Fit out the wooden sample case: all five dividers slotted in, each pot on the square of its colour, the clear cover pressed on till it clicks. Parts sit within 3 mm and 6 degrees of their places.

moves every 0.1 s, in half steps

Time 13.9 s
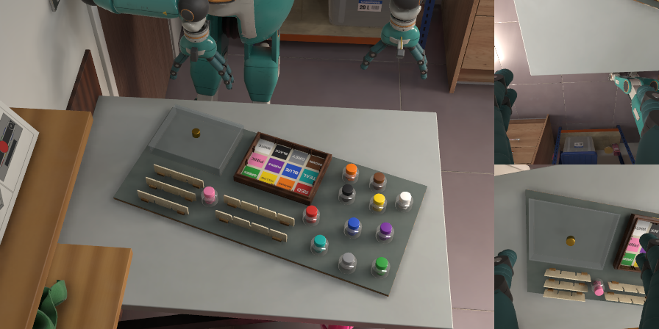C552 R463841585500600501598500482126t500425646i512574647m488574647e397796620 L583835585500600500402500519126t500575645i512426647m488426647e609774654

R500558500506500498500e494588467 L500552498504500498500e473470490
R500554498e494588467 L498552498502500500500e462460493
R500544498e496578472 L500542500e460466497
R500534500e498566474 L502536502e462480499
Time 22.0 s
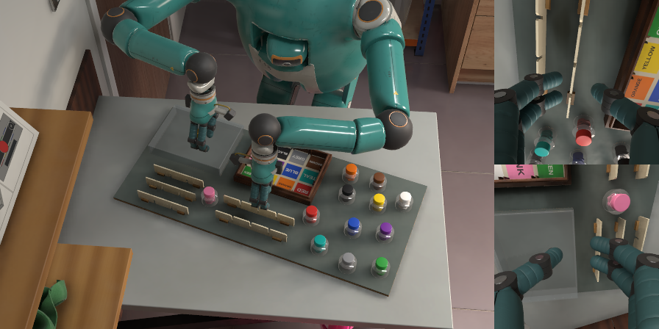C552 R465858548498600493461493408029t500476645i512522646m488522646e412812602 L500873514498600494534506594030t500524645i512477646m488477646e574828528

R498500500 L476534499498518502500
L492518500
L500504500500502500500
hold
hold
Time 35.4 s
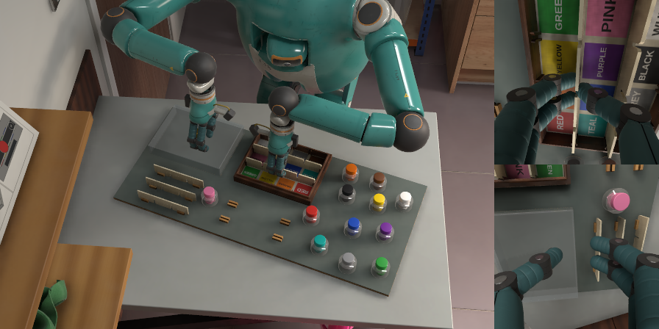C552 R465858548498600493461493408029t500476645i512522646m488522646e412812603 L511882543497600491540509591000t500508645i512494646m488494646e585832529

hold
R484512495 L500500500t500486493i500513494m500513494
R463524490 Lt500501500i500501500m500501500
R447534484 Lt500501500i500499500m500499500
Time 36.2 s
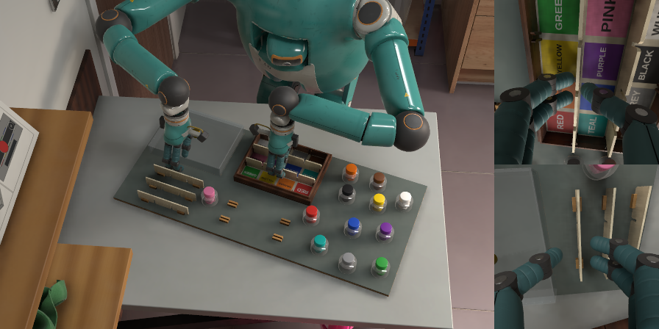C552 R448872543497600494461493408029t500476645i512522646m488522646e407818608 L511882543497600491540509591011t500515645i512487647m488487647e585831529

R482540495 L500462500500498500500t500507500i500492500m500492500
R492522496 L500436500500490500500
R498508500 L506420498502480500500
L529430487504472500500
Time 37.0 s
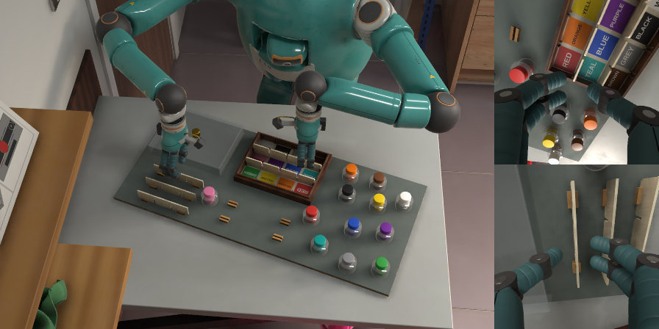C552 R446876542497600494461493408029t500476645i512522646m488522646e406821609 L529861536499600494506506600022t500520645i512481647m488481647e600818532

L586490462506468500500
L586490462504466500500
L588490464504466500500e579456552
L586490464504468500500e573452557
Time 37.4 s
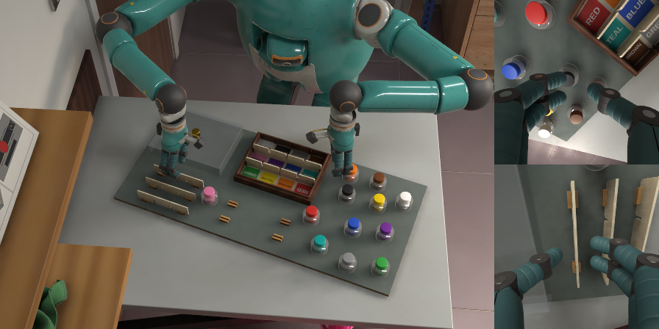C552 R446876542497600493461493408029t500476645i512522646m488522646e406821609 L546859529499600498483502599022t500520645i512481647m488481647e619811542

L584490464504470500500
L569492471502474500500
L549494480502480500500
L525496489
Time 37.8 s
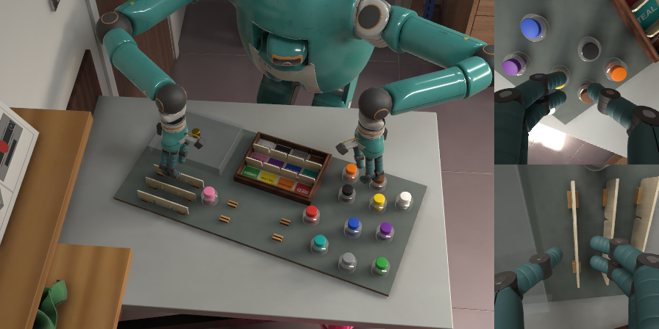C552 R446876542497600494461493408029t500476645i512522646m488522646e406821609 L562857522499600500463500593022t500520645i512481647m488481647e630803552

L508500496
hold
L500500500
R500502498t500503500i500497500m500497500
R502514498t500504500i500496500m500496500
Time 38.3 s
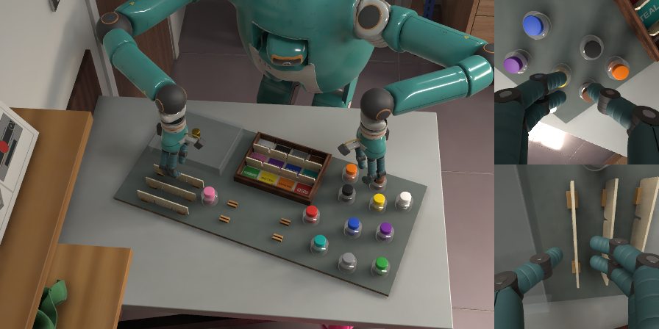C552 R446877542497600493461493408027t500478645i512521646m488521646e406821609 L562857522499600500464500593022t500520645i512481647m488481647e630802553

R502528498
R500534498t500504500i500496500m500496500
R500530498500502498500t500504500i500496500m500496500
R502518500t500504500i500496500m500496500
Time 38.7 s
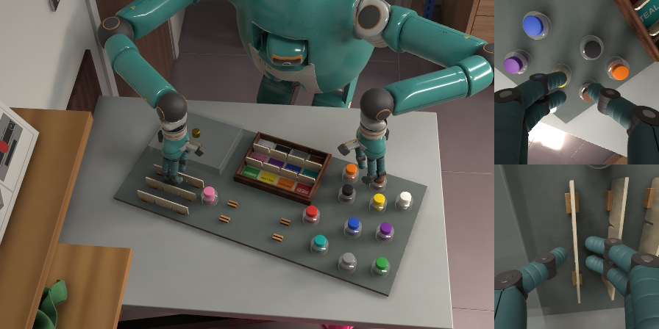C552 R446883542498600494460493409017t500482645i512517646m488517646e407824609 L562857522499600500464500593022t500520645i512481647m488481647e630802553

R502506500500500500500t500504500i500496500m500496500
Rt500504500i500496500m500496500
Rt500504500i500496500m500496500
Rt500504500i500496500m500496500
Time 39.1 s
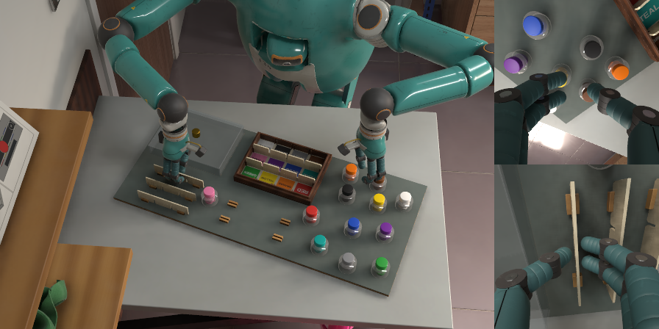C552 R447884542497600494460493408008t500487645i512512646m488512646e407825609 L562857522499600500464500593022t500520645i512481647m488481647e630802553

Rt500504500i500496500m500496500
Rt500504500i500496500m500496500
Rt500504500i500496500m500496500
Rt500504500i500496500m500496500
Rt500501500i500499500m500499500
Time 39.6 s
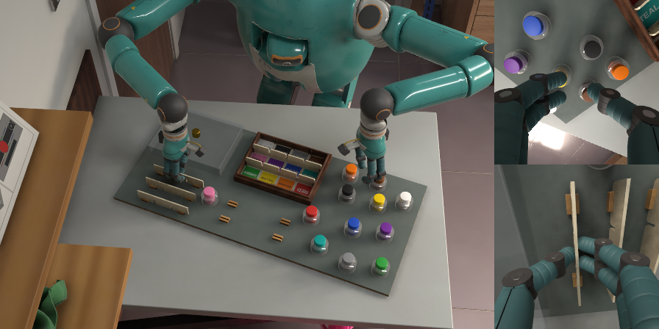C552 R447884542497600494460493408000t500491646i512508647m488508647e407825609 L562857522499600500464500593022t500520645i512481647m488481647e630802553

Rt500511494i500492496m500492496
R500498500t500522487i500483491m500483491
R500482500t500528481i500477487m500477487
R500460500i500478488m500478488
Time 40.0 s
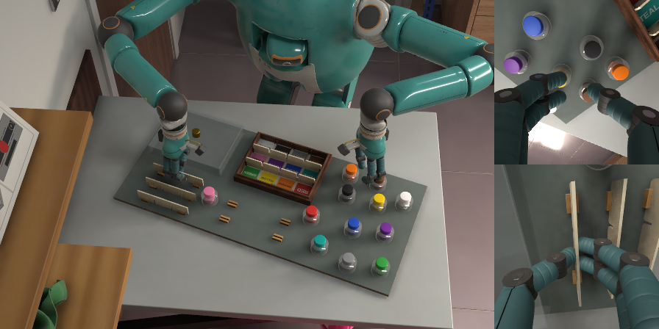C552 R447881542497600494460493408000t500493644i512507646m488507646e407824609 L562857522499600500464500593022t500520645i512481647m488481647e630802553

R502442500500494500500t500527483i500478488m500478488
R506434500500486500500
R524444501500476500500t500526484
R544462500500468500500e513476483
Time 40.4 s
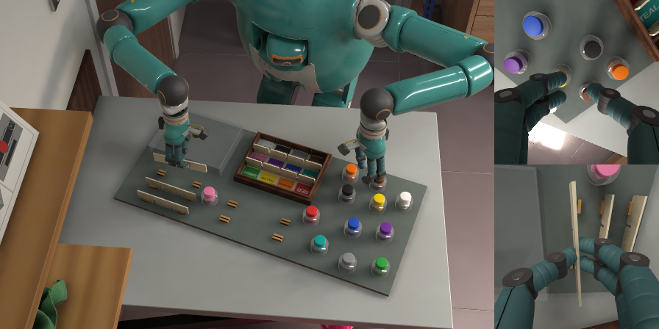C552 R450868542498600493473493404000t500493644i512507646m488507646e407818608 L562857522499600500464500593022t500520645i512481647m488481647e630802553

R556480501500464500500
R562492501500464500500
R564496501500466500500
R564500501500466500500
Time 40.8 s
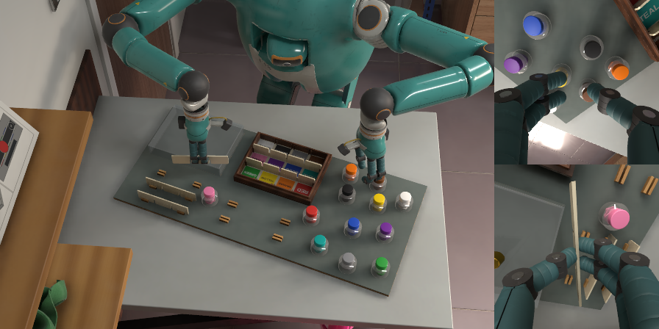C552 R464866542500600493500493400000t500493644i512507646m488507646e412816602 L562857522499600500464500593022t500520645i512481647m488481647e630802553

R564500501500464498500
R564500501498464498500
R564500501498466498500
R564500501500466500500
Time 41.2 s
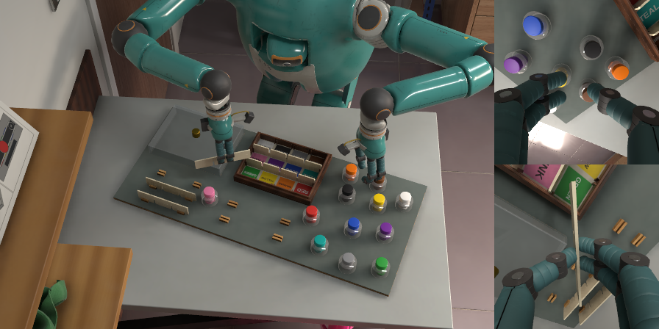C552 R478867543503600492526492404000t500493644i512507646m488507646e419817597 L562857522499600500464500593022t500520645i512481647m488481647e630802553

R562500499500466500500
R564500501498464500500
R564500501498464498500e537494478
R564500501500464498500
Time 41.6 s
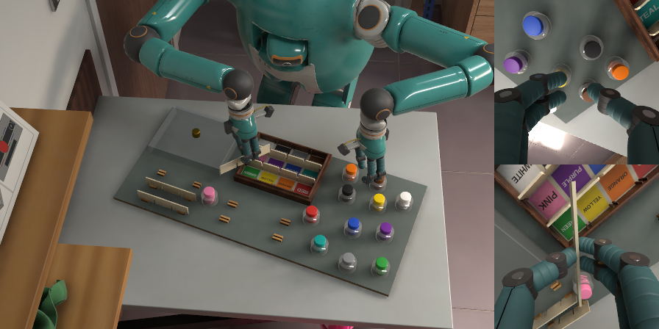C552 R492866543505600493551491415000t500493644i512507646m488507646e427817591 L562857522499600500464500593022t500520645i512481647m488481647e630802553

R564500501500466500500
R562502501500466500500
R562500501498464500500
R564500501498464498500
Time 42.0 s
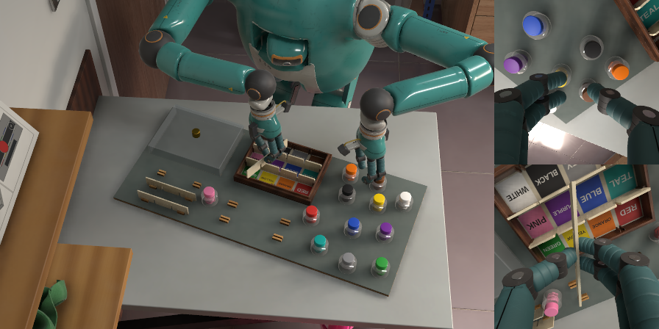C552 R506867543507600494572491431000t500493644i512507646m488507646e437817586 L562857522499600500464500593022t500520645i512481647m488481647e630802553

R566500501498466498500
R564500501500466500500
R562504501500464500500
R560512501498466500500
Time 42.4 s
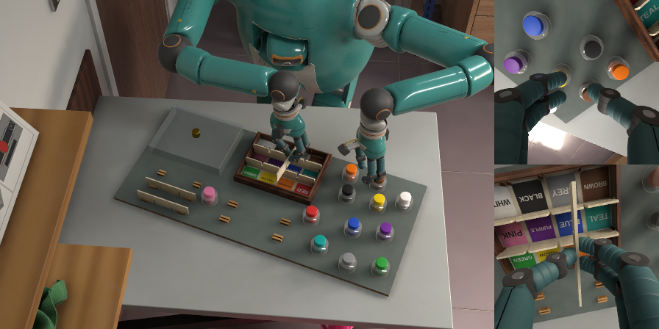C552 R520867544509600496588490453000t500493644i512507646m488507646e448817583 L562857522499600500464500593022t500520645i512481647m488481647e630802553

R546524500498478500500
R532530500500488498500
R514522501500494498500
R504508500
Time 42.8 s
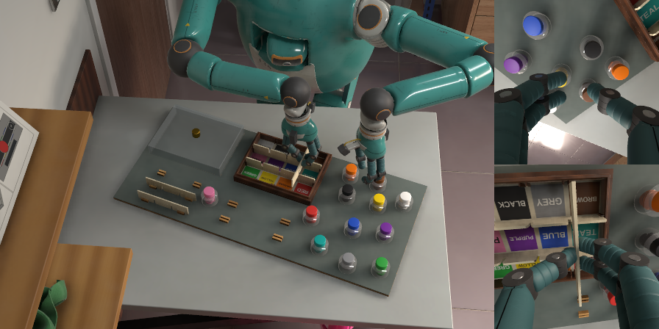C552 R526872544510599496591490461000t500493644i512507646m488507646e454820581 L562857522499600500464500593022t500520645i512481647m488481647e630802553

hold
R500500500
hold
R498502504
R496506508
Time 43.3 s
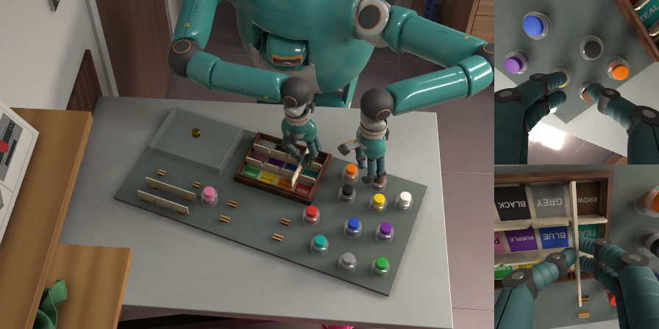C552 R526873544510599496591489461000t500493644i512507646m488507646e454820582 L562857522499600500464500593022t500520645i512481647m488481647e630802553

R496508508498502498500
R498508504
R500510502
R500512502
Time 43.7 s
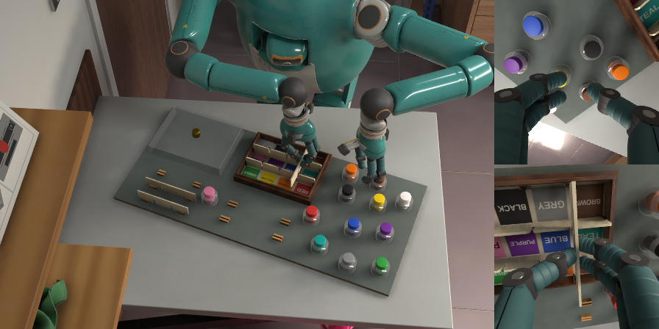C552 R525875545511599495591488460000t500493644i512507646m488507646e452822582 L562857522499600500464500593022t500520645i512481647m488481647e630802553

R500512500
R500510500t500525484i500477487m500477487
R500510500
R500512500
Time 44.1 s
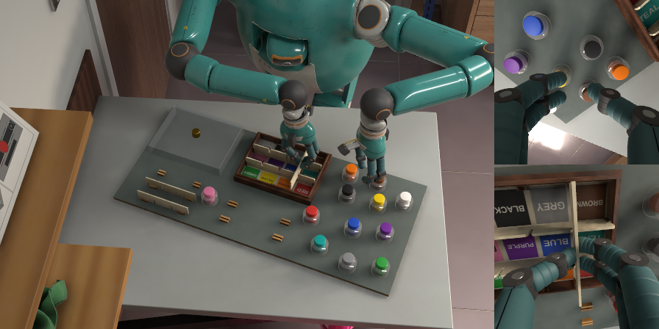C552 R525877545511599495591488460000t500493644i512507646m488507646e452823582 L562857522499600500464500593022t500520645i512481647m488481647e630802553

R500512500
R500512500e498502500
R500512500e502498498
R500510500
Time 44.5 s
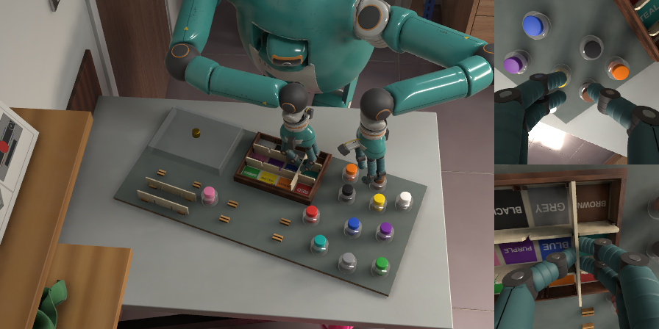C552 R525880545510599495591488460000t500493644i512507646m488507646e452824582 L562857522499600500464500593022t500520645i512481647m488481647e630802553

R500510500
R500512500
R500512500
R500508500
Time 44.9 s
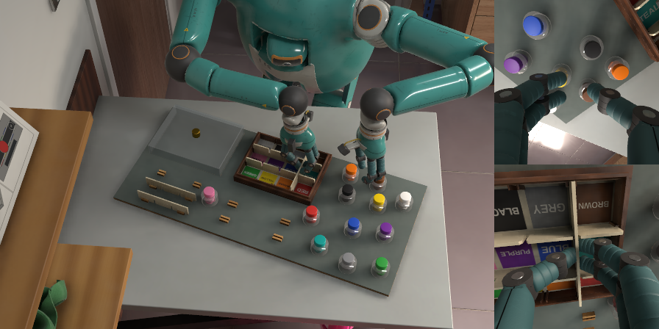C552 R525882545510599495591488460000t500493644i512507646m488507646e452825582 L562857522499600500464500593022t500520645i512481647m488481647e630802553

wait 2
Rt500518490i500484492m500483492
R500500500t500506498i500495498m500495498
Rt500499500i500501500m500501500
Rt500498500i500502500m500502500
Rt500497500i500503500m500503500
R500498500t500496500i500504500m500504500
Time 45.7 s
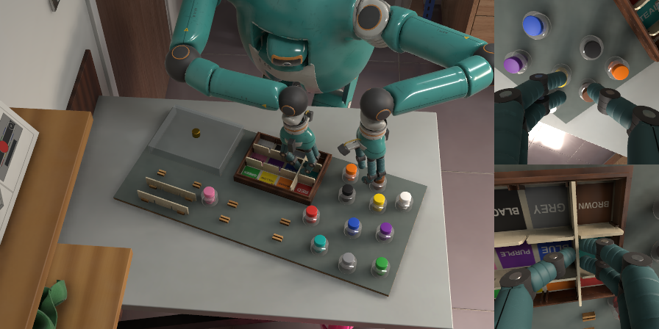C552 R525882545510599495591488460002t500490645i512510646m488510646e452825582 L562857522499600500464500593022t500520645i512481647m488481647e630802553

R500478500t500489500i500509500m500509500
R498458500t500491500
R488446499502512500500
R472444495502524500500t500498501
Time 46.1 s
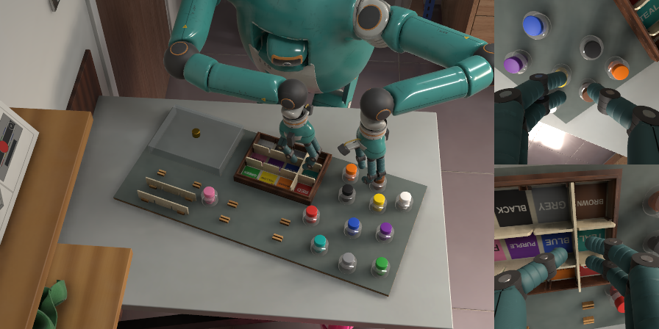C552 R524874545510599495590488457020t500481645i512517646m488518646e451821582 L562857522499600500464500593022t500520645i512481647m488481647e630802553

R452460492500532500500t500499501
R435482489500536500500
R427496489502536500500
R427498489502536500500
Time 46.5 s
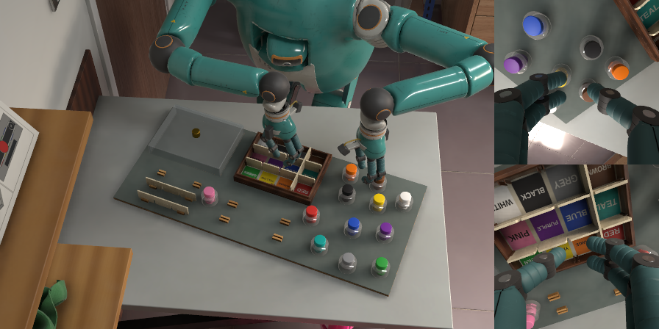C552 R513869543509599493578489438021t500480646i512518646m488518646e441819585 L562857522499600500464500593022t500520645i512481647m488481647e630802553

R429500487502534502500e453494518
R429500487502534502500e457492518
R427500489502536500500e457496520
R427500489502536500500
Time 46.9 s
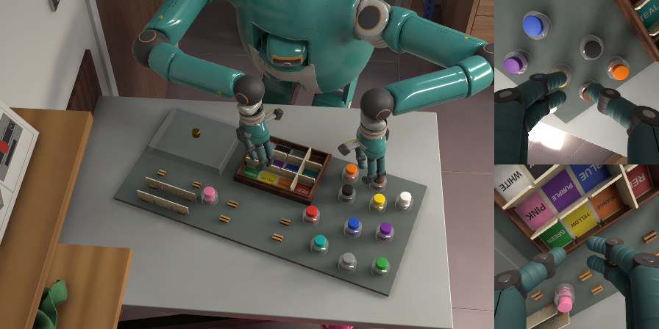C552 R495869540506599492556490417022t500480646i512518646m488518646e431818589 L562857522499600500464500593022t500520645i512481647m488481647e630802553

R427502489502534502500
R427500489500536502500
R427500489500536500500
R427500489502536500500
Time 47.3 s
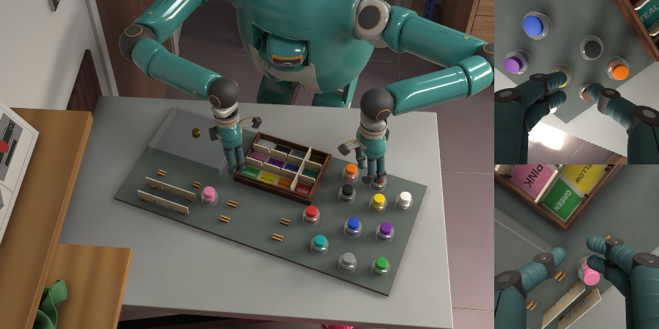C552 R480869538504600492532491406022t500480646i512518646m488518646e422818594 L562857522499600500464500593022t500520645i512481647m488481647e630802553

R427500487502536502500
R427500487500536502500
R429500489500534500500
R427500489502534500500
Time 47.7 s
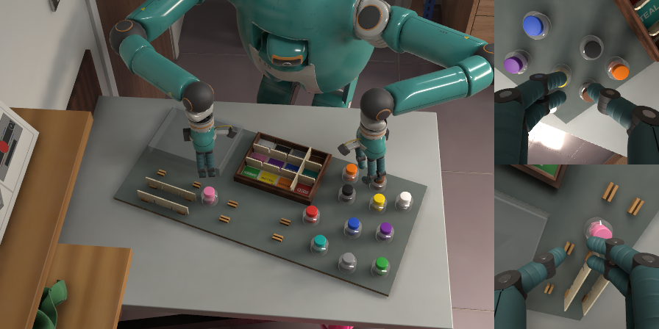C552 R464869535502600492505492400022t500480646i512518646m488518646e416818599 L562857522499600500464500593022t500520645i512481647m488481647e630802553

R427500487502536502500
R429504487500536502500e483492515
R429512489500536502500
R438520491500534500500
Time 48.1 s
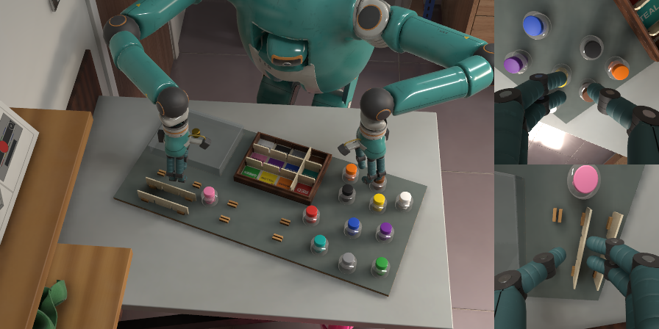C552 R450869533499600493481493402022t500480646i512518646m488518646e412818602 L562857522499600500464500593022t500520645i512481647m488481647e630802553

R458536494502530500500
R480542497502526500500
R494528498500514502500
hold
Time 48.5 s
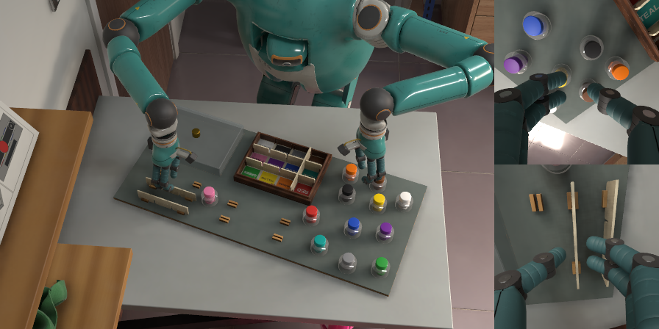C552 R442877532498600494461494408022t500480646i512518646m488518646e411821603 L562857522499600500464500593022t500520645i512481647m488481647e630802553

hold
R502500500
R502502500t500504500i500497501m500497501
R502514500t500505500i500496501m500496501
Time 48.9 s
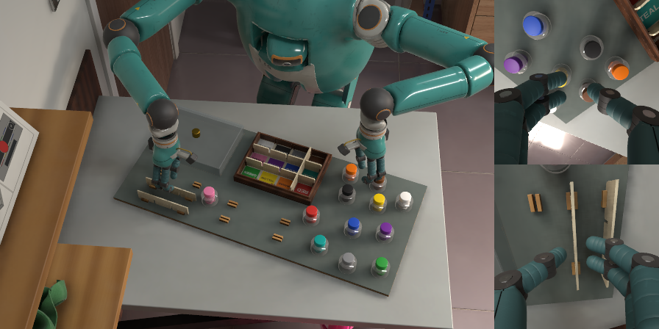C552 R442878532497600494461493408019t500482646i512517647m488518647e411821603 L562857522499600500464500593022t500520645i512481647m488481647e630802553

R500526500t500505500i500496500m500495500
R500530500t500505500i500494500m500494500
R500526500t500505500i500494500m500494500
R500516500t500505500i500495500m500494500
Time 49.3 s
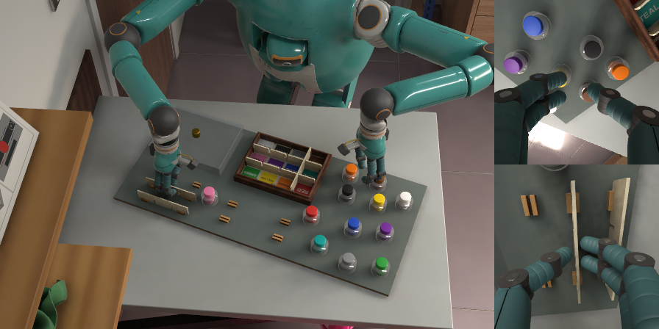C552 R442883532497600494461493408006t500488646i512511647m488511647e412825603 L562857522499600500464500593022t500520645i512481647m488481647e630802553

Rt500505500i500494500m500494500
Rt500505500i500494500m500494500
Rt500501499i500499499m500498499
Rt500511494i500492495m500491495
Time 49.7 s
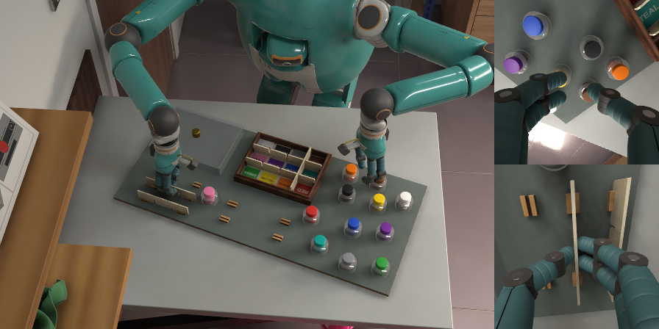C552 R442884531497600494461493408000t500490646i512508647m488508647e412825603 L562857522499600500464500593022t500520645i512481647m488481647e630802553

Rt500522487i500484491m500483490
Rt500529481i500478488m500477487
R500498500t500528482
R500482500t500527483
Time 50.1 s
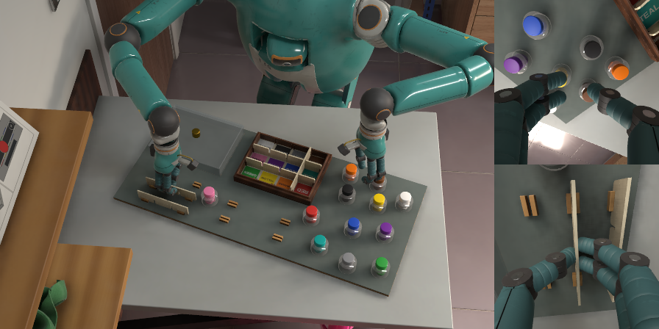C552 R442883532497600494461493408000t500493644i512507646m488506646e412825603 L562857522499600500464500593022t500520645i512481647m488481647e630802553

R500460500
R502442500500494500500t500526483
R506434502500488500500e498462500
R522444505500478498500e500466498
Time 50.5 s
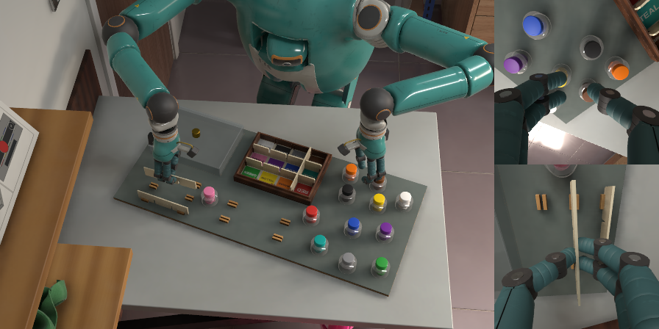C552 R443872532498600493465493407000t500493644i512507646m488506646e411819603 L562857522499600500464500593022t500520645i512481647m488481647e630802553

R538462508500468500500
R551480512500464500500
R557490513500464500500
R559498515500466498500
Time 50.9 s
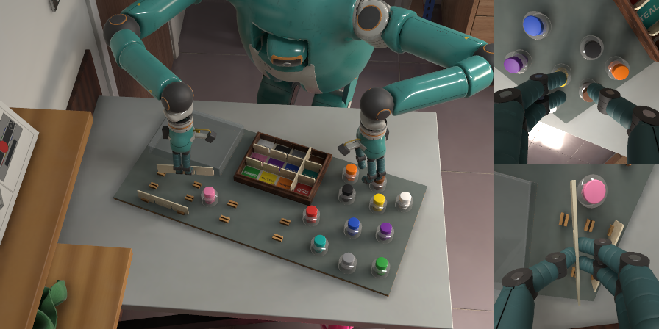C552 R455867535500600493493493400000t500493644i512507646m488506646e413816602 L562857522499600500464500593022t500520645i512481647m488481647e630802553

R559500513500466498500
R559500513500464500500
R561500513498464500500
R559500513498466498500
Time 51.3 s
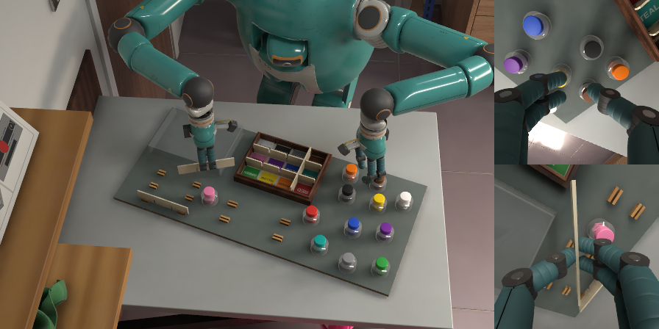C552 R468867538502600492520492402000t500493644i512507646m488506646e416817599 L562857522499600500464500593022t500520645i512481647m488481647e630802553

R559500515500464498500
R557500513500464500500
R559500513500466500500
R559500513500466500500e525494483
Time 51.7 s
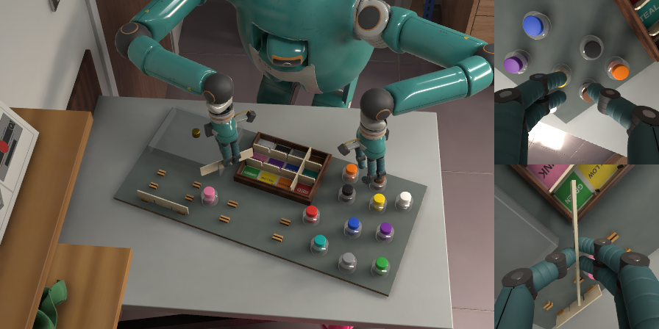C552 R479867540504600493542492409000t500493644i512507646m488506646e421818595 L562857522499600500464500593022t500520645i512481647m488481647e630803553

R559500515500464498500
R559500513498464498500
R559500513498466500500
R559498513500466500500
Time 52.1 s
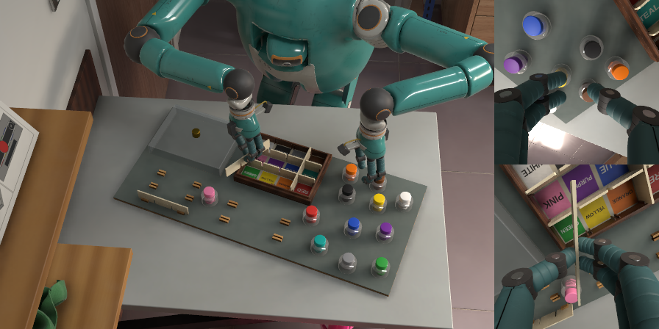C552 R493867544507600493567491426000t500493644i512507646m488506646e427817591 L562857522499600500464500593022t500520645i512481647m488481647e630802553

R559500513500466500500
R559502513500464498500
R557502513500464498500
R557506513498466500500
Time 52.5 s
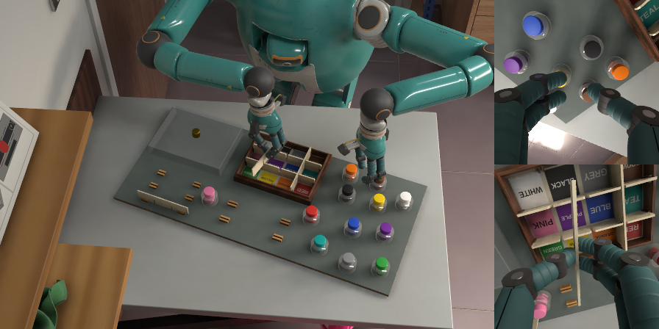C552 R506867547509599495584490447000t500493644i512507646m488506646e435818587 L562857522499600500464500593022t500520645i512481647m488481647e630802553

R555514513498468500500
R543526510500476500500
R526534507500486500500
R512524503
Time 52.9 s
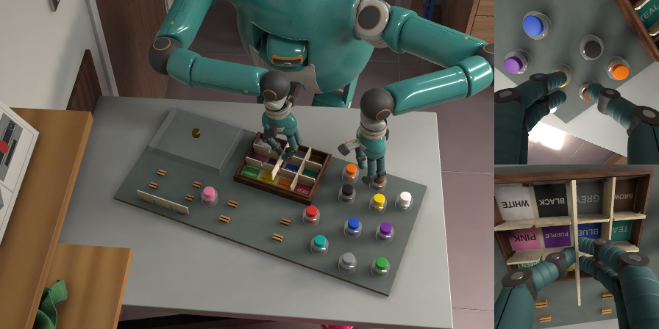C552 R514872549509600496591490460000t500493644i512507646m488506646e441821585 L562857522499600500464500593022t500520645i512481647m488481647e630802553

hold
hold
hold
R500500502
R500504504498498502500
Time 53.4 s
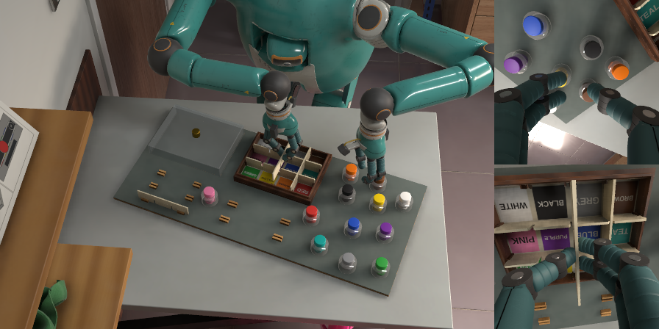C552 R514873549509599496591490460000t500493644i512507646m488506646e441822585 L562857522499600500464500593022t500520645i512481647m488481647e630802553

R500508504496498502500
R500510502
R498510500t500526484m500477487
R500510500
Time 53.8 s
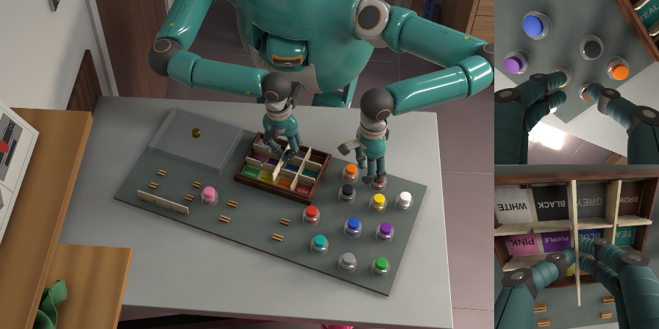C552 R514875550508599494592490461000t500493644i512507646m488506646e441822585 L562857522499600500464500593022t500520645i512481647m488481647e630802553

R500510500
R500512500
R500512500
R500512500
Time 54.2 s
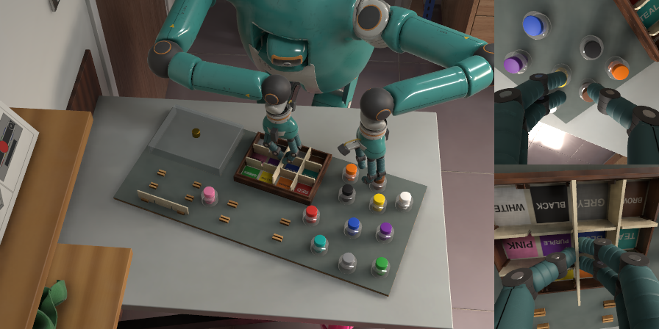C552 R514878550508599494592490461000t500493644i512507646m488506646e441824585 L562857522499600500464500593022t500520645i512481647m488481647e630802553

R500512500
R500512500
R500510500
R500510500
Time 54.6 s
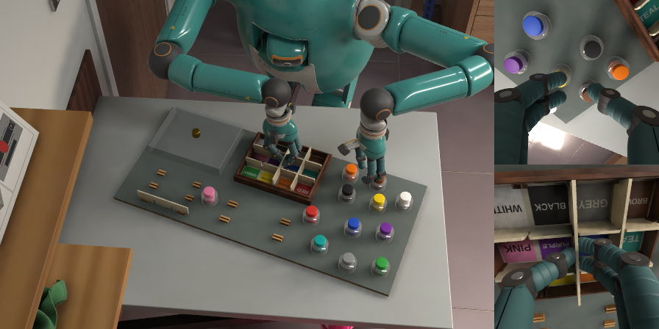C552 R514880550508599494592490461000t500493644i512507646m488506646e441825585 L562857522499600500464500593022t500520645i512481647m488481647e630802553

R500510500
R500512500
R500510500e502496500
Re502494498
